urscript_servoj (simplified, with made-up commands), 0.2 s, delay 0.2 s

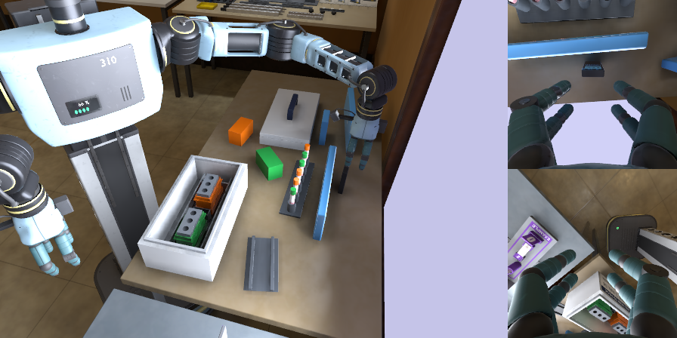R joints 84 64 -82 131 90 -94 -109, 362 -200 189, 0 0 -100, -100 6 0, 41, tips 19 -29 131, 19 29 131, -19 29 131, -19 -29 131. L joints 66 75 -67 76 -96 89 122, 467 525 139, -1 0 -100, -54 84 0, 54, tips 19 35 131, 19 -35 131, -19 -35 131, -19 35 131. Torso joints 712. Base. Camera 878 -134 735, -60 45 -66, 60 80 0
right: servoj([1.4668, 1.1150, -1.4234, 2.2904, 1.5732, -1.6387, -1.9106])
right: rq_move(160)
right: set_thumb([0.019, -0.029, 0.131])
right: set_index([0.019, 0.029, 0.131])
right: set_middle([-0.019, 0.029, 0.131])
right: set_ring([-0.019, -0.029, 0.131])
left: servoj([1.1519, 1.3080, -1.1618, 1.3224, -1.6748, 1.5514, 2.1377])
left: rq_move(133)
left: set_thumb([0.019, 0.035, 0.131])
left: set_index([0.019, -0.035, 0.131])
left: set_middle([-0.019, -0.035, 0.131])
left: set_ring([-0.019, 0.035, 0.131])
set_torso([0.712])
set_base([0.000, 0.000, 0.0000])

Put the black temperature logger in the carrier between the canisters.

left: servoj([1.1101, 1.3148, -1.1750, 1.3287, -1.6697, 1.4857, 2.1391])
left: rq_move(132)
left: set_middle([-0.019, -0.036, 0.131])
set_base([0.000, 0.000, 0.0001])
